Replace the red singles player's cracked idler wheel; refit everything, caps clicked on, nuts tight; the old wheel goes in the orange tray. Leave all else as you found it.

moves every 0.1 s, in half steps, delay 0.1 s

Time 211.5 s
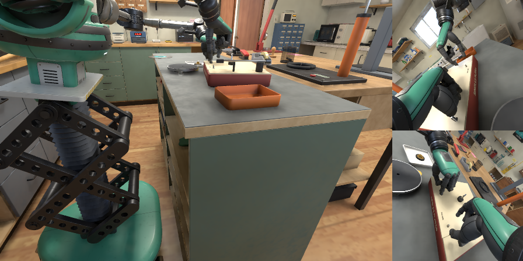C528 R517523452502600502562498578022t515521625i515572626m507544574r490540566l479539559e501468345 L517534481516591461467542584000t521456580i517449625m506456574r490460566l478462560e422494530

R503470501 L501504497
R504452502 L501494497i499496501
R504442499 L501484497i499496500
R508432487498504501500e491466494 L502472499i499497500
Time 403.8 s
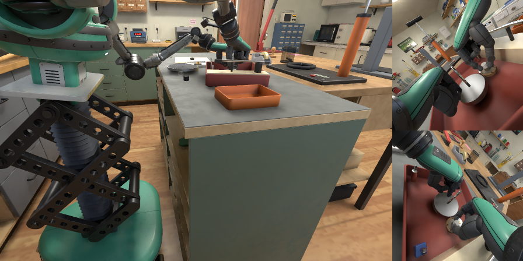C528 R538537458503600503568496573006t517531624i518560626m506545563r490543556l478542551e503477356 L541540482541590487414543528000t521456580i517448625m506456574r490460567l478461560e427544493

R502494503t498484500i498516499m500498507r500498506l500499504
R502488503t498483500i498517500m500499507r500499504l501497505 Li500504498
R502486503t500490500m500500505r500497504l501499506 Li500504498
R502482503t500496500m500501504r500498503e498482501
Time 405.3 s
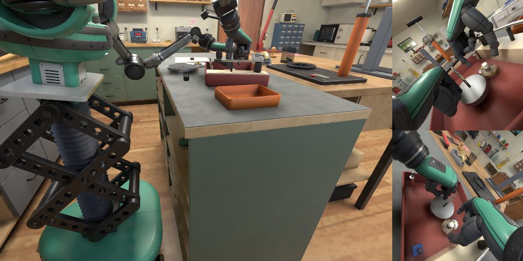C528 R538531458503600503569496573035t515512624i515581626m506544574r491540566l478539559e502474356 L541540482541590487414543528000t521456580i517451625m506456574r490460567l478461560e427544493

R503518501498514501500 Li499499500
R503520501499514503500
R503526501499512503500
R503532501498510501500
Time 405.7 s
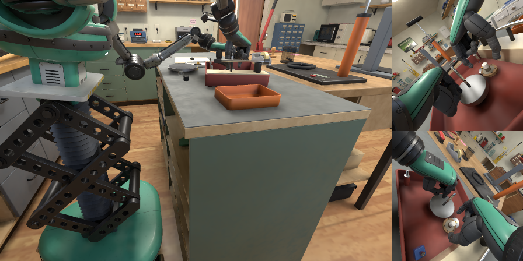C528 R538533458502600502575497566035t515512624i515581626m506544574r491540566l478539559e502474357 L541540482541590487414543528000t521456580i517451625m506456574r490460567l478461560e427544493

R504532502 Li499499500
R502528503 Li499498500
R504522502 Li499498500
R503516501 Li499498500
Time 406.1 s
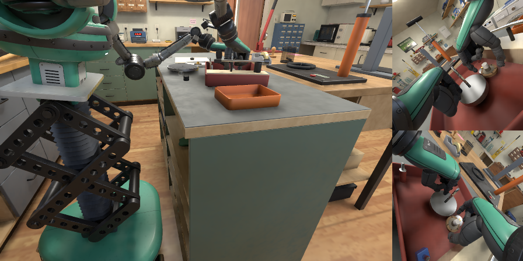C528 R538539458502600501578498563035t515512624i515581626m506544574r491540566l478539559e502477358 L541540482541590487414543528000t521456580i517450625m506456574r490460567l478461560e427544493

R503514501 Li499498500
R501512502 Li499498500
R502508503 Li499498500
Li499498500
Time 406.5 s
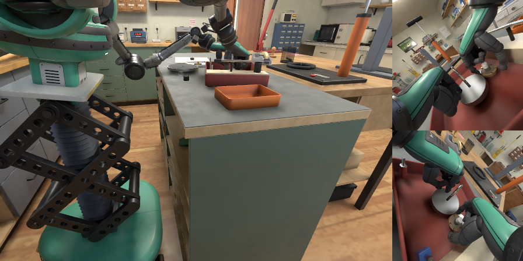C528 R538542458502600501578498563035t515512624i515582626m506544574r491540566l478539559e502478358 L541540482541590487414543528000t521456580i517450625m506456574r490460567l478461560e427544493

Li499498500
Li499498500
Rm500499501 Li499498500
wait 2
Rt500505500i500495500
hold
Rt500505500i500495500
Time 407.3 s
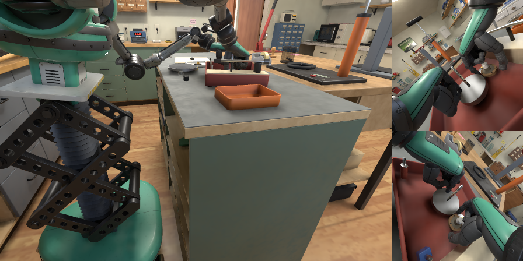C528 R538542458502600501578498563031t515515624i515579626m506543575r491540566l478539559e502478359 L541540482541590487414543528000t521456580i517449625m506456574r490460567l478461560e427544493

Rt500504500i500495500
Ri500494500
Rt500503500i500499500
Ri500495499m500501499 Li499499500
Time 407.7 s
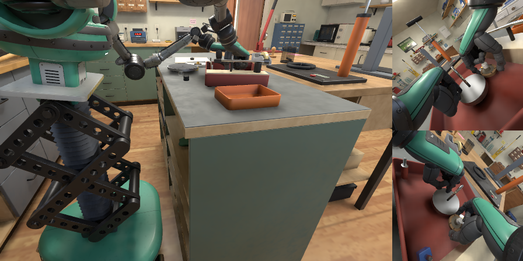C528 R538542458502600501578498563027t515518624i515576626m506543575r491540566l478539559e503478359 L541540482541590487414543528000t521456580i517449625m506456574r490460567l478461560e427544493

Rt500513498i501485497m500500498r500500498l501500498
Rt502524494i503474493m500500497r500500497 Li499500499
Rt503531490i504468489m500500497l501500497
Ri503471490m500500497r500500497
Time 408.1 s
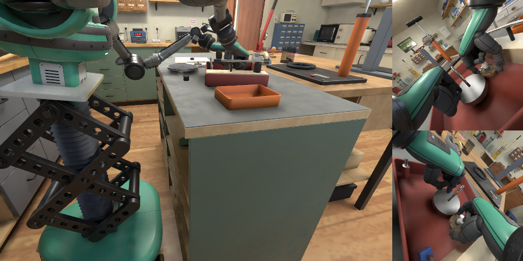C528 R537542458502600501577498563022t515521624i516572625m506543573r491540564l479539558e502478359 L541540482541590487414543528000t521456580i517448626m506456574r490460567l478461560e427544493

Rt503531490i503469489m500500497r500500497l500500498
Rt502528492i502472491m500500497l500500498 Li500501499
Rt503531490i504469489m500500497r499500497l500500498
Rm500500497l500501498 Li500502499
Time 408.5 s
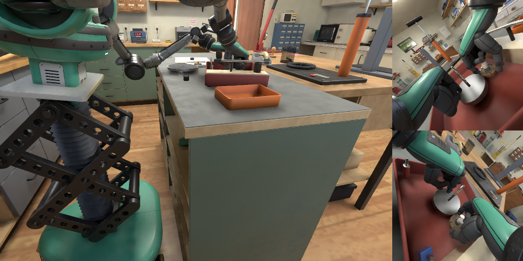C528 R537542458502600501577498563021t515522624i516572625m506544568r491540561l479539555e502478359 L541540482541590487414543528000t521456580i516448626m506456574r490460567l478461560e427544493

R504500499m500500497r500501497l500501498 Li500502499
R504498502t503528491i500472491m500500497l500501498 Li500502499
R502496503t504531490i500469489r500501498l500501498 Li500502499
R504494502m500501498 Li500502499
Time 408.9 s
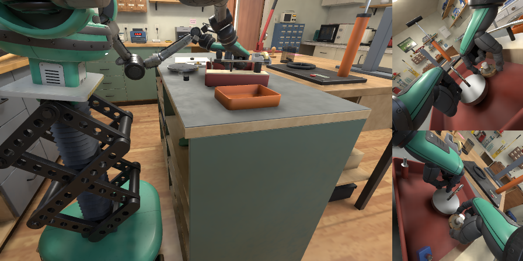C528 R538542458502600501578498563021t515522624i519572625m506544565r490541558l479541553e503478358 L541540482541590487414543528000t521456580i517449625m506456574r490460567l478461560e427544493

R506492501r499501499l500501499 Li500502499
R504492502i501470489m500501499 Li500502499
R502490503
Rr500502499
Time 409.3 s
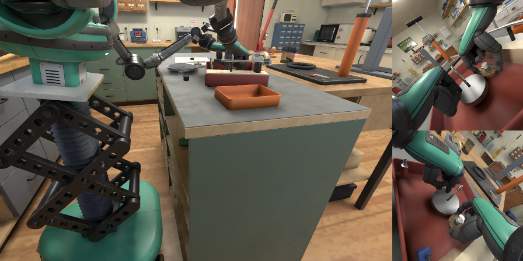C528 R538541458501600501578498563022t516521624i518571625m506545563r490541556l478542551e503478358 L541540482541590487414543528000t521456580i517449625m506456574r490460567l478461560e427544493

Li500502499
Li500502499
Li500502499
Li500502499
R504488499t504534488i504468488 Li500502499
R504486499 Li500502499
